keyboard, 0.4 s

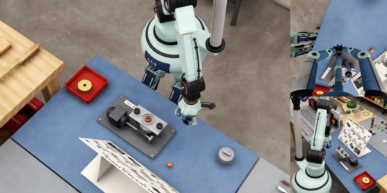R 180 1591 923, 1 100 -1, -61 -1 -79, 19, tips 0 -17 146, 16 9 146, -15 9 145. Base. Camera 1711, 0 84 55, 100 0 0

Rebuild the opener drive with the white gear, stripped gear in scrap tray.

> a77 r38 w5 x15
